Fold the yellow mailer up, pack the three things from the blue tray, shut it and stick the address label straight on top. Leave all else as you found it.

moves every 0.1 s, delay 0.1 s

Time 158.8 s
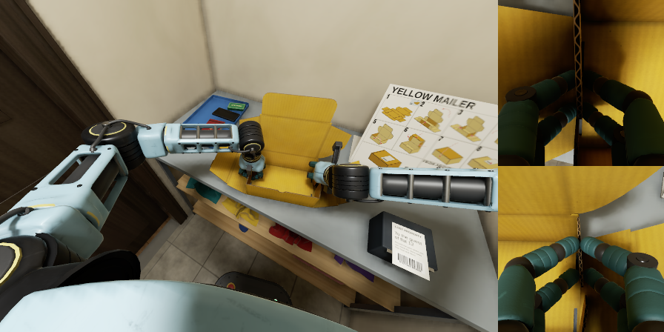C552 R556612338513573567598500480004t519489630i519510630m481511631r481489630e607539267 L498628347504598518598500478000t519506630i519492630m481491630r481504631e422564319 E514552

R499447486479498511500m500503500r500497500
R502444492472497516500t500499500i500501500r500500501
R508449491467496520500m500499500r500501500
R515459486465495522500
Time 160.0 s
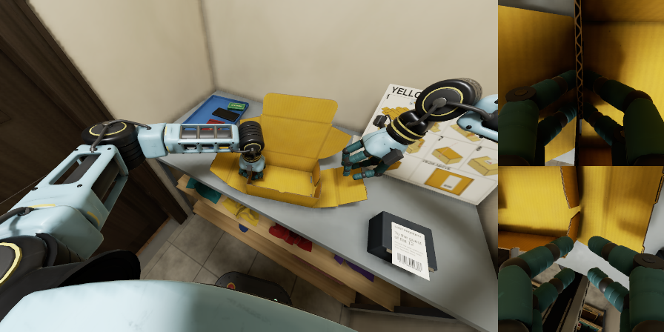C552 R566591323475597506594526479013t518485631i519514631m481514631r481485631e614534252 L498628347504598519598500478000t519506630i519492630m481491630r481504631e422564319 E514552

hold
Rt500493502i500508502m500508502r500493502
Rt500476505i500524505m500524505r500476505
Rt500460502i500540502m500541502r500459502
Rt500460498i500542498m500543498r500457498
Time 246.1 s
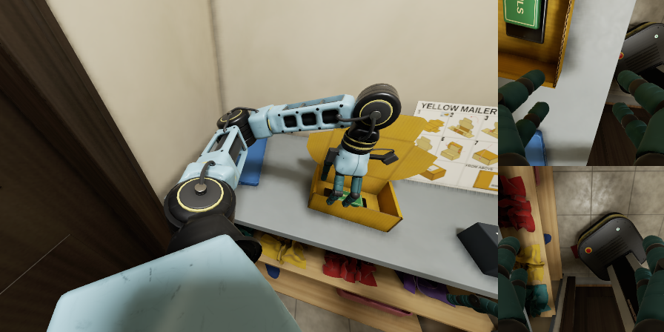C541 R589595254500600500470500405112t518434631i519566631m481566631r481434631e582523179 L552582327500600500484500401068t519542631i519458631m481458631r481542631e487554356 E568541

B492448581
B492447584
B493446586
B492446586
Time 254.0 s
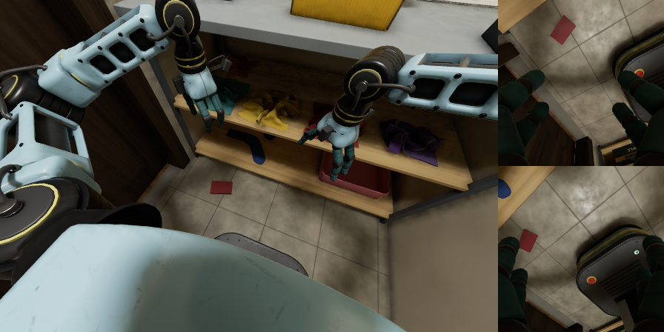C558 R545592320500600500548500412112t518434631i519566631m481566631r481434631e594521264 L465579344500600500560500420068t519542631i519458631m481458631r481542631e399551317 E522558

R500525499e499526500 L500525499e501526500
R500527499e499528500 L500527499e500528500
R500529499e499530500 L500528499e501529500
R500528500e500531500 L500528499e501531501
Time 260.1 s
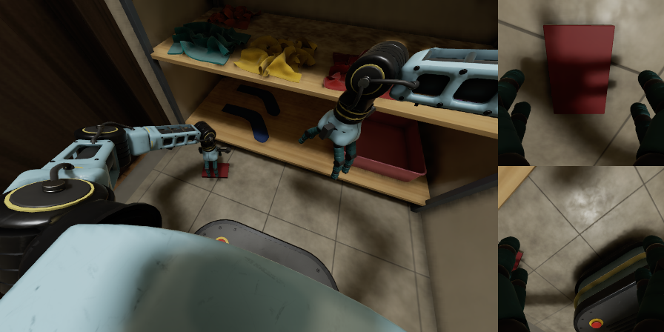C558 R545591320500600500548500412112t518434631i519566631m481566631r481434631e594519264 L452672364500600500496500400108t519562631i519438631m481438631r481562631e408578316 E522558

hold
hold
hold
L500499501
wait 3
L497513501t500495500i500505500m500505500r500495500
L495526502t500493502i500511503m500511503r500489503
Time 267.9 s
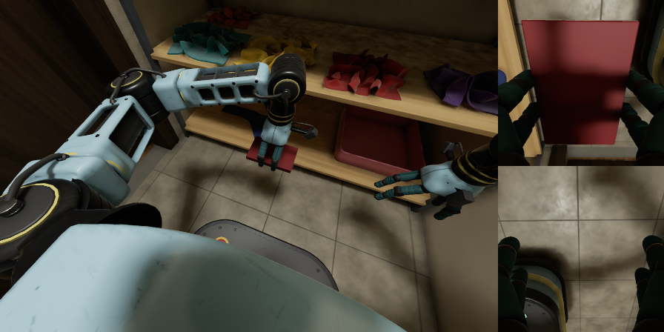C558 R594598291500600500593500462112t518434631i519566631m481566631r481434631e618535219 L512598327500600500463500407079t519546631i519452631m481452631r481546631e437556331 E522558

R500483500e500483501 L499483500e500484500
R499479500e500479501 L499479500e500480500
R499475500e500476500 L499475500e500477500
R499471499e500475500 L500470500e501474500
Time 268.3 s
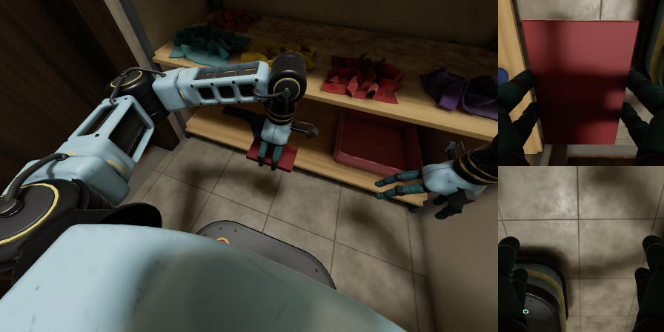C558 R594598291500600500593500462112t518434631i519566631m481566631r481434631e618535219 L512597327500600500463500407079t519546631i519452631m481452631r481546631e437556331 E522558

R500469499e500473500 L500469500e501472500
R500468499e500472500 L500467499e501471500
R500470500e500471500 L500470499e500472500
R499471500e500472501 L499471499e500473500
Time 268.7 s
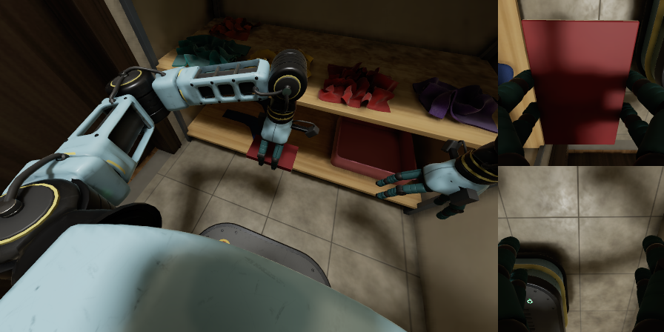C558 R594596291500600500593500462112t518434631i519566631m481566631r481434631e618534219 L512596327500600500463500407079t519546631i519452631m481452631r481546631e437554331 E522558

R499472500e500472501 L499472500e500473500
R499472500e500473501 L499471500e500472500
R500472500e500473500 L500472500e500473500
R500473500e500474500 L500473500e500474500
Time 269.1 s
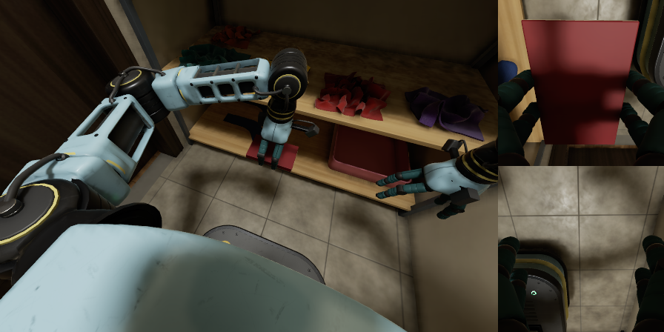C558 R594596291500600500593500462112t518434631i519566631m481566631r481434631e618534219 L512596327500600500463500407079t519546631i519452631m481452631r481546631e437554331 E522558

R500475499e500475500 L500475499e500476500
R499475499e500475500 L499475499e500476500
R499476499e500476501 L499476499e500476500
R499475500e500475501 L499475500e500476500
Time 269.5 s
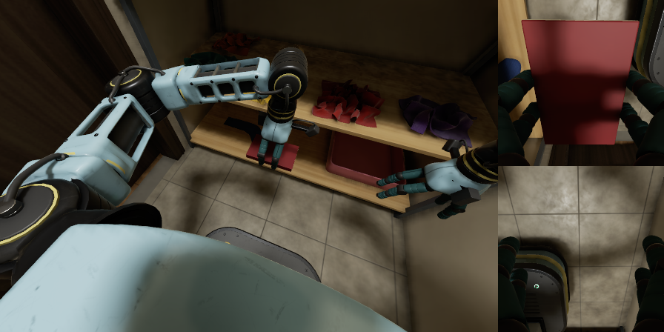C558 R594596291500600500593500462112t518434631i519566631m481566631r481434631e618535219 L512596327500600500463500407079t519546631i519452631m481452631r481546631e437555331 E522558

R499476500e500476501 L500476500e500476500
R500477500e500476501 L500476500e500477500
R500475499e500476500 L500475500e500476500
R500475499e500476500 L499475500e500476500
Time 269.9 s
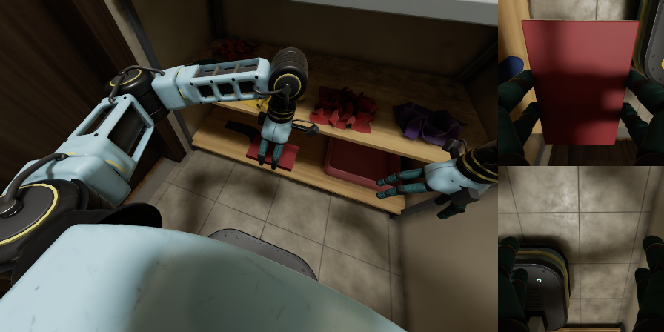C558 R594596291500600500593500462112t518434631i519566631m481566631r481434631e618535219 L512596327500600500463500407079t519546631i519452631m481452631r481546631e437555331 E522558

R499476499e500476501 L499476499e500476500
R499475500e500475501 L499475499e500476500
R499475500e500475501 L499475499e500476500
R499475500e500476501 L499475500e500476500
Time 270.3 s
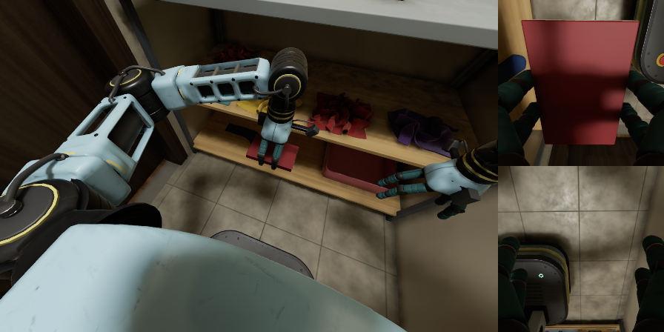C558 R594596291500600500593500462112t518434631i519566631m481566631r481434631e618535219 L512596327500600500463500407079t519546631i519452631m481452631r481546631e437555331 E522558

R499476500e500477501 L499476500e500477500
R499477500e500478501 L500477500e500478500
R500477499e500478500 L500477500e501478500
R500477499e500477500 L500477499e501478500
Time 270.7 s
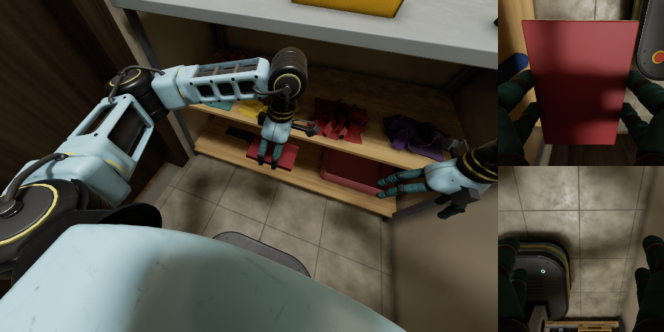C558 R594596291500600500593500462112t518434631i519566631m481566631r481434631e618535219 L512596327500600500463500407079t519546631i519452631m481452631r481546631e437555331 E522558

R500477499e500477500 L499477499e500478500
R499477500e500477501 L499477499e500478500
R499478500e500478501 L499477500e500478500
R499478500e500478501 L499477500e500478500
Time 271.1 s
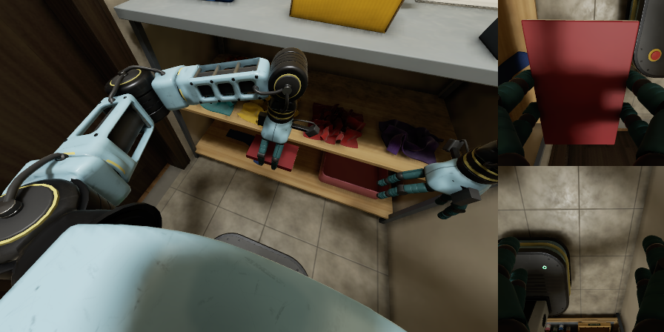C558 R594596291500600500593500462112t518434631i519566631m481566631r481434631e618535219 L512596327500600500463500407079t519546631i519452631m481452631r481546631e437555331 E522558

R499478499e500478501 L499478500e500479500
R499478499e500478501 L499478499e500479500
R499476499e500478501 L500477499e501478500
R499477500e500477501 L500477499e500478500
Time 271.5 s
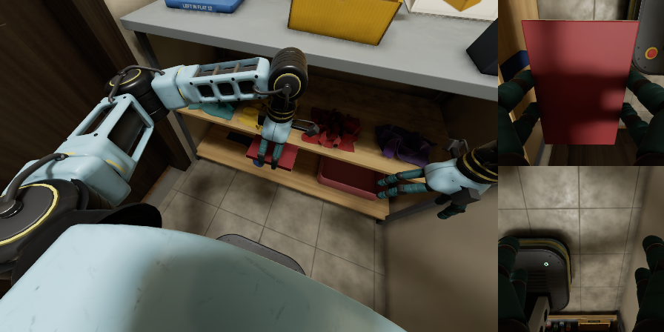C558 R594596291500600500593500462112t518434631i519566631m481566631r481434631e618535219 L512596327500600500463500407079t519546631i519452631m481452631r481546631e437555331 E522558

R500476500e500477501 L500476500e501477500
R500478500e500477501 L499477500e500478500
R499477499e500477501 L499477500e500478500
R499477499e500477501 L499477499e500477500
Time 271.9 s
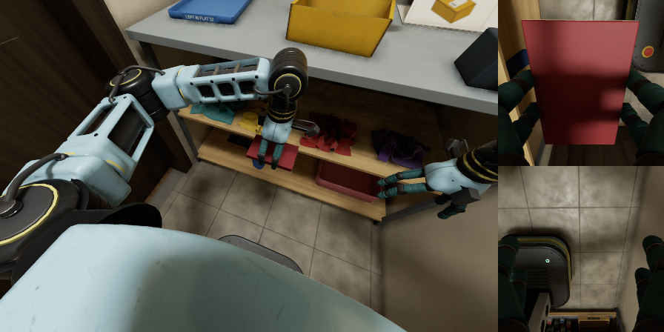C558 R594596291500600500593500462112t518434631i519566631m481566631r481434631e618534219 L512596327500600500463500407079t519546631i519452631m481452631r481546631e437554331 E522558

R499475499e500476501 L499475499e500476500
R499475499e500476501 L499474499e500476500
R499476500e500476501 L499475500e500476500
R499476500e500477501 L499476500e500477500
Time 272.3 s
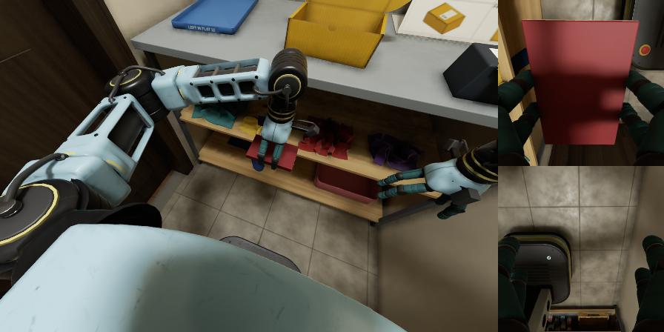C558 R594596291500600500593500462112t518434631i519566631m481566631r481434631e618535218 L512596327500600500463500407079t519546631i519452631m481452631r481546631e437555331 E522558

R499477500e500477501 L499477500e500478500
R500477499e500477501 L499478499e500478500
R499476499e500476501 L499476499e500477500
R499476499e500476501 L499476499e500477500
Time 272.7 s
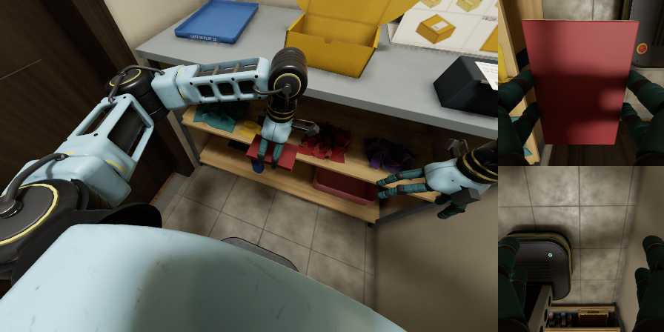C558 R594596291500600500593500462112t518434631i519566631m481566631r481434631e618534218 L512596327500600500463500407079t519546631i519452631m481452631r481546631e437554331 E522558

R499476499e500476501 L499476500e501477500
R499478500e500476501 L499478500e500477500
R499481500e500478501 L500481500e500478499
R499485500e501480502 L500484499e500482500
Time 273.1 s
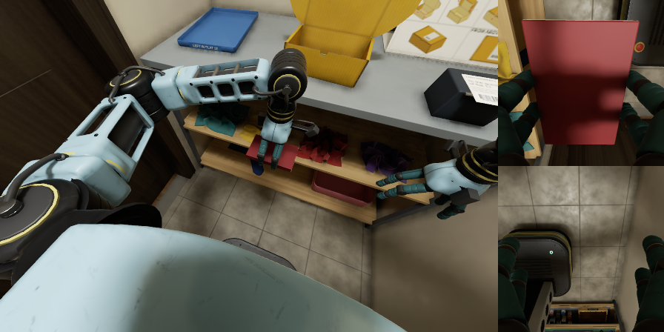C558 R594596291500600500593500462112t518434631i519566631m481566631r481434631e618534219 L512596327500600500463500407079t519546631i519452631m481452631r481546631e437554331 E522558

R500489499e501486501 L499489499e500488500
L499493499
hold
hold
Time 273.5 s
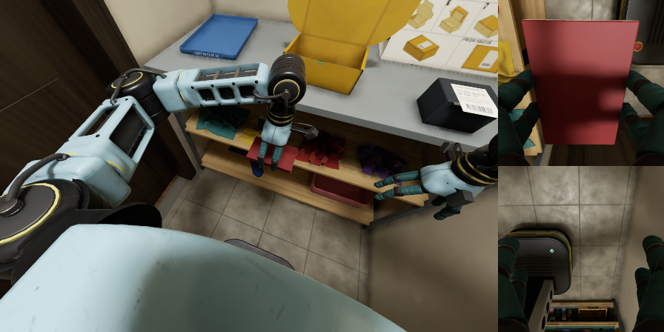C558 R594598291500600500593500462112t518434631i519566631m481566631r481434631e618536219 L512598327500600500463500407079t519546631i519452631m481452631r481546631e437556331 E522558

hold
hold
R499497500 L499497499
R499493500e500494501 L499493499e500494500
R499487500e500488501 L499488499e500488500
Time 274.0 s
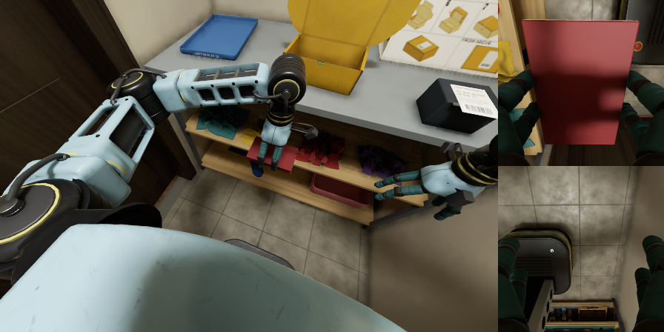C558 R594598291500600500593500462112t518434631i519566631m481566631r481434631e618536219 L512598327500600500463500407079t519546631i519452631m481452631r481546631e437556331 E522558

R499481499e500480501 L499481500e500481500
R499475499e500475501 L499475500e500475500
R499469499e500471501 L499469500e501471500
R499463499e500468500 L499463499e501468500
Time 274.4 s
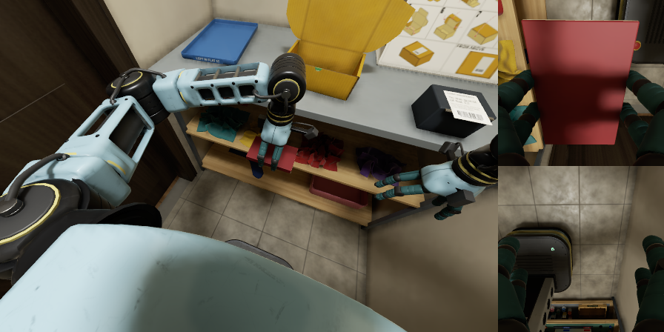C558 R594598291500600500593500462112t518434631i519566631m481566631r481434631e618537219 L512598327500600500463500407079t519546631i519452631m481452631r481546631e437557331 E522558

R499463499e500467501 L499463499e501467500
R499463499e500467501 L499463499e501466500
R499466500e500467501 L499466499e501467500
R499467500e500468501 L499467499e501468500
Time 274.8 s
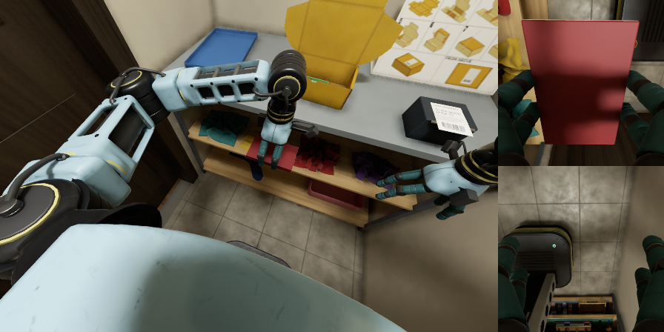C558 R594597291500600500593500462112t518434631i519566631m481566631r481434631e618537218 L512597327500600500463500407079t519546631i519452631m481452631r481546631e437557331 E522558

R499468500e500468501 L499468499e501469500
R499468499e500469501 L499468499e500469500
R499468499e500468501 L499468500e500469500
R499468499e500468501 L499468500e500469500
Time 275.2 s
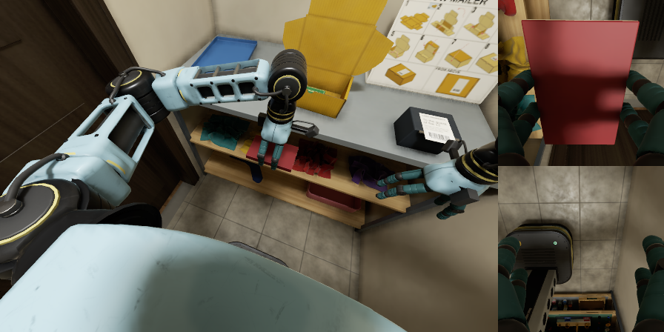C558 R594596291500600500593500462112t518434631i519566631m481566631r481434631e618537218 L512596327500600500463500407079t519546631i519452631m481452631r481546631e437557331 E522558

R499468499e500468501 L499468500e500469500
R499468500e500468501 L499468499e500469500
R499469500e500469501 L499469499e501469500
R499470500e500470501 L499470499e501470500
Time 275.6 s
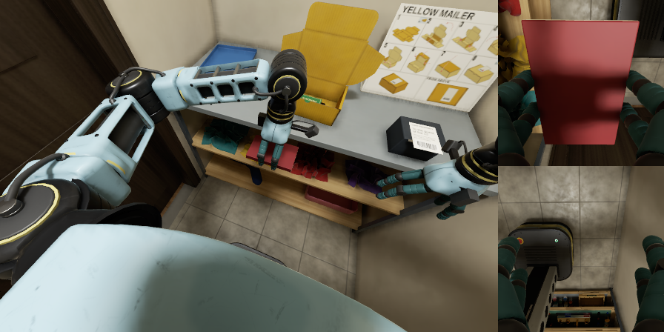C558 R594596291500600500593500462112t518434631i519566631m481566631r481434631e618537218 L512596327500600500463500407079t519546631i519452631m481452631r481546631e437557331 E522558

R499471499e500471501 L499470499e501471500
R499471499e500471501 L499470499e500471500
R499471499e500471501 L499470499e500471500
R499471499e500471501 L499471499e500472500
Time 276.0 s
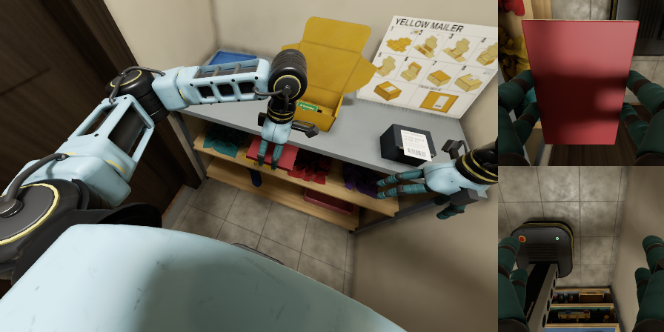C558 R594596291500600500593500462112t518434631i519566631m481566631r481434631e618536218 L512596327500600500463500407079t519546631i519452631m481452631r481546631e437557331 E522558

R499471499e500471501 L499471500e500472500
R499472499e500471501 L499472500e500472500
R499475499e500472502 L499475500e500474500
R499481499e500475502 L499481499e500478500
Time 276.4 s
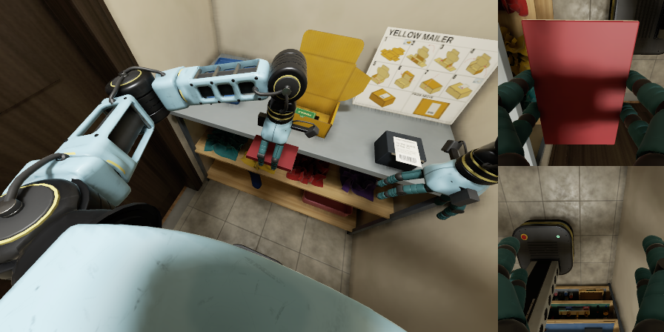C558 R594597291500600500593500462112t518434631i519566631m481566631r481434631e618536218 L512596327500600500463500407079t519546631i519452631m481452631r481546631e437557331 E522558

R498487499 L499488499
hold
hold
R499498500
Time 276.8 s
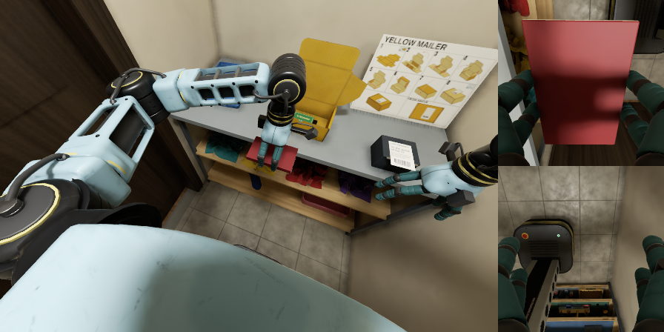C558 R594598291500600500593500462112t518434631i519566631m481566631r481434631e618535218 L512598327500600500463500407079t519546631i519452631m481452631r481546631e437556331 E522558

hold
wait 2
B501500500
B506501499
B514504497
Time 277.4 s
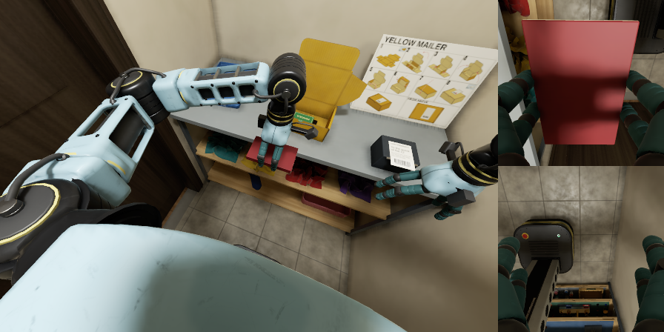C558 R594598291500600500593500462112t518434631i519566631m481566631r481434631e618535219 L512598327500600500463500407079t519546631i519452631m481452631r481546631e437556331 E522558

B524507495
B533509494
B541510492
B547512491
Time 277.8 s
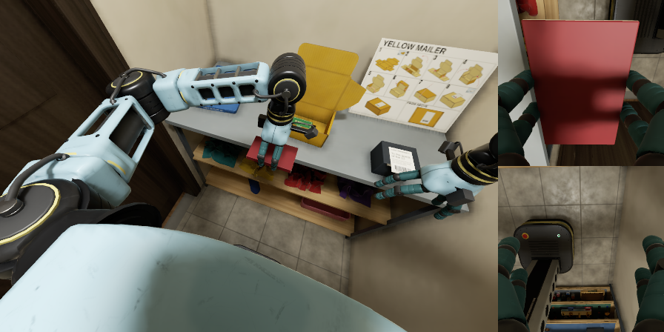C558 R594598291500600500593500462112t518434631i519566631m481566631r481434631e618535218 L512598327500600500463500407079t519546631i519452631m481452631r481546631e436556330 E522558

B552514489
B556515489
B557514489
B557514489
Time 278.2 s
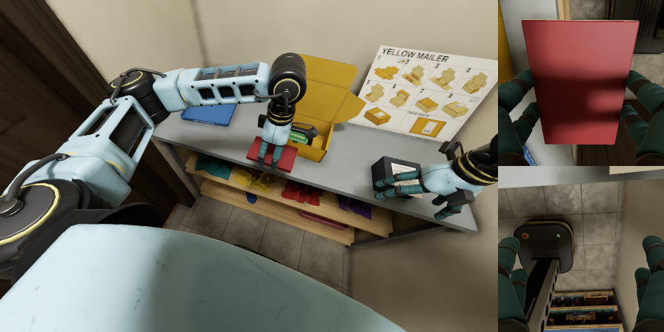C558 R594598291500600500593500462112t518434631i519566631m481566631r481434631e618535219 L512598327500600500463500407079t519546631i519452631m481452631r481546631e437556331 E522558

B555514489
L499498498 B551513490
B545512491
B538510492
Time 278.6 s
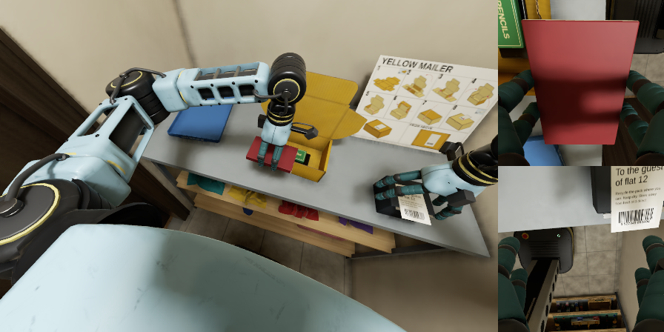C558 R594598291500600500593500462112t518434631i519566631m481566631r481434631e618535216 L512598326500600500463500407079t519546631i519452631m481452631r481546631e436556328 E522558

B530508494
B520505496
B510503498
hold
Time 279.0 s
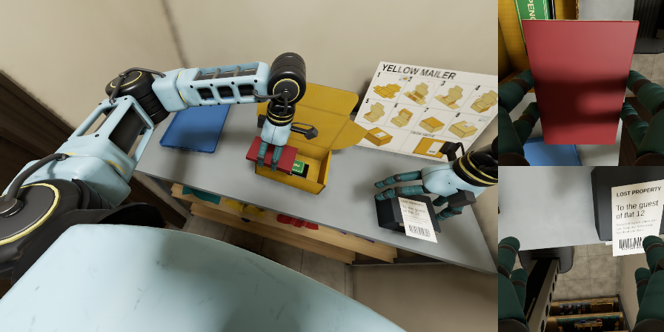C558 R594598290500600499593500462112t518434631i519566631m481566631r481434631e618535216 L511598326500600500463500407079t519546631i519452631m481452631r481546631e436556329 E522558

hold
hold
hold
hold
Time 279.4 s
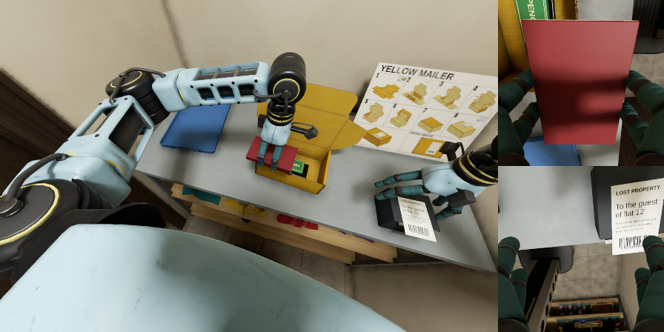C558 R594598291500600500593500462112t518434631i519566631m481566631r481434631e618535219 L512598327500600500463500407079t519546631i519452631m481452631r481546631e437556331 E522558

E490497
E465492
E434486
E409481
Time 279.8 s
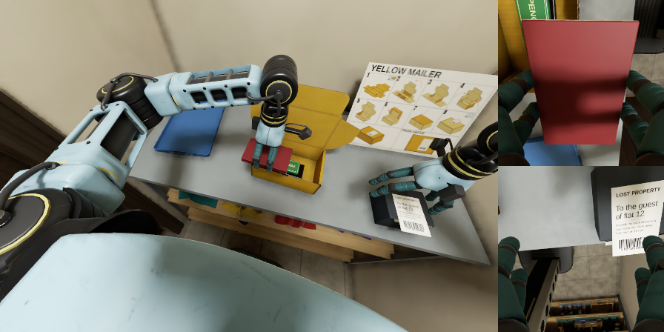C557 R590598297500600500595500469112t518434631i519566631m481566631r481434631e619535227 L505598327500600500469500405079t519546631i519452631m481452631r481546631e430556326 E518557

E404479
E421483
hold
hold
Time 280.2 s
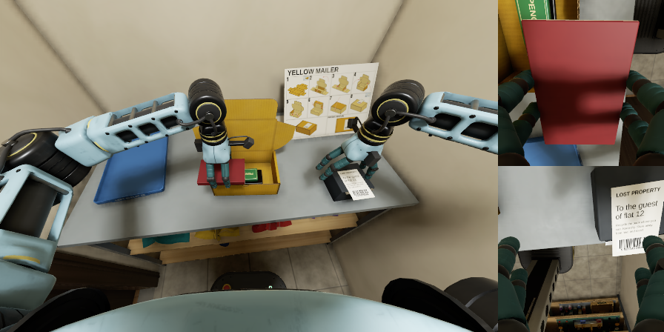C553 R560599328500600500600500507112t518434631i519566631m481566631r481434631e613537273 L470599324500600500508500400079t519546631i519452631m481452631r481546631e401557294 E496552

hold
hold
hold
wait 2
L508506510
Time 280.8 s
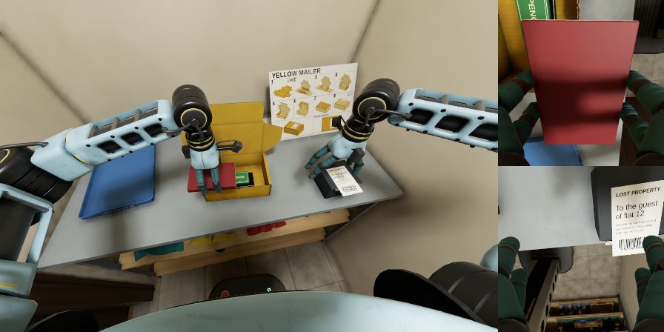C552 R557599329500600500600500510112t518434631i519566631m481566631r481434631e612537276 L468599323500600500510500401079t519546631i519452631m481452631r481546631e399557291 E494552

L516514523
L526522536
L531528543
L532532545
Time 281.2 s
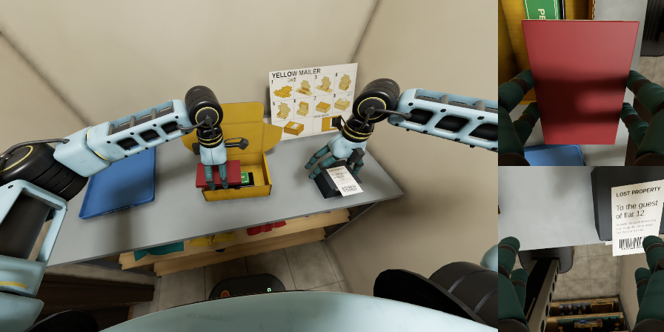C552 R557599329500600500600500510112t518434631i519566631m481566631r481434631e612537277 L473603330500600499511499401079t519546631i519452631m481452631r481546631e404558294 E494552

L530535542
L522539532
L515543521
L507545510
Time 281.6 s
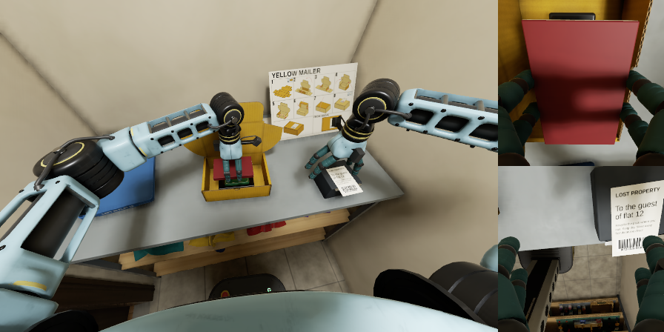C552 R557599329500600500600500510112t518434631i519566631m481566631r481434631e612537276 L482616343499600499510499401079t519546631i519452631m481452631r481546631e420563299 E494552

L503544504
L500536500501501499500
L499527500
L499516499
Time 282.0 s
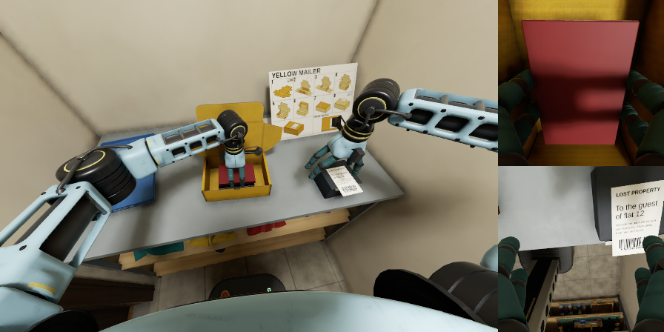C552 R557599329500600500600500510112t518434631i519566631m481566631r481434631e612537276 L483629344500600499510499401079t519546631i519452631m481452631r481546631e422567298 E494552

L500509499
hold
L499502499
hold
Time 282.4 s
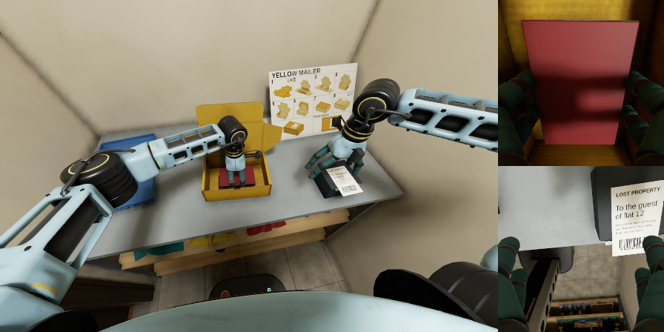C552 R557599329500600500600500510112t518434631i519566631m481566631r481434631e612537276 L483631344500600500510500400079t519546631i519452631m481452631r481546631e422568298 E494552

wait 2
Lt500481499i500529498m500529498r500473497
Lt500494500i500510500m500510500r500491500
Lt500501500i500499500m500499500r500501500
Lt500503500i500497500m500497500r500503500
Lt500505500i500495500m500495500r500505500
Lt500513500i500488500m500488500r500512500
Lt500510500i500491500m500491500
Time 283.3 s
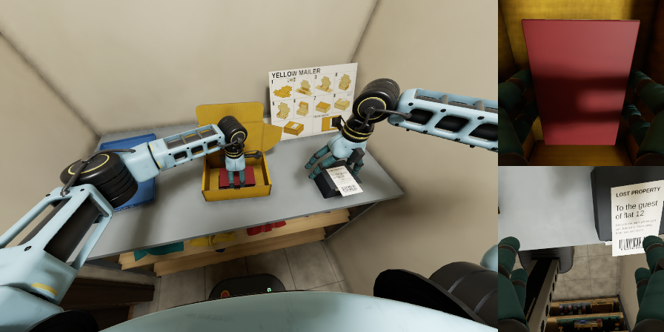C552 R557599329500600500600500510112t518434631i519566631m481566631r481434631e612537277 L483631345500600500510500400088t519552631i519447631m481447631r481551631e422569298 E494552

Li500495500m500495500r500507500
Lr500502500
hold
Lt500499500
L499496499
L499491498
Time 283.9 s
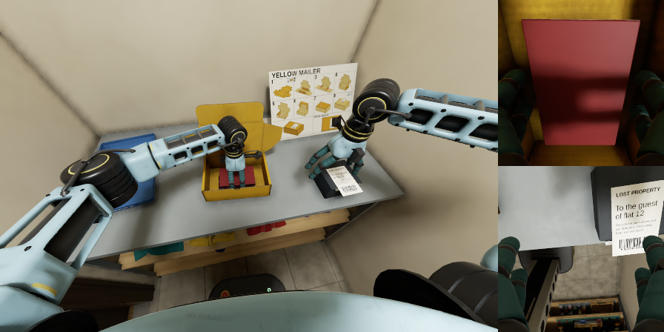C552 R557599329500600500600500510112t518434631i519566631m481566631r481434631e612537276 L483631344500600500510500400103t519559631i519440631m481440631r481560631e422569298 E494552

L499482498
L499473498
L500464499
L500459499
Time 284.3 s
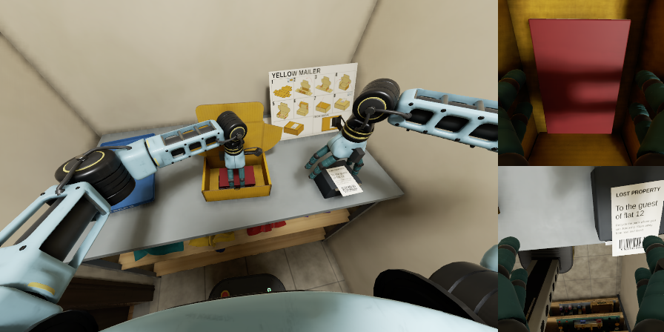C552 R557599329500600500600500510112t518434631i519566631m481566631r481434631e612537276 L483624344500600500510500400103t519559631i519440631m481440631r481560631e421566299 E494552

L499468499
L499480499
hold
hold
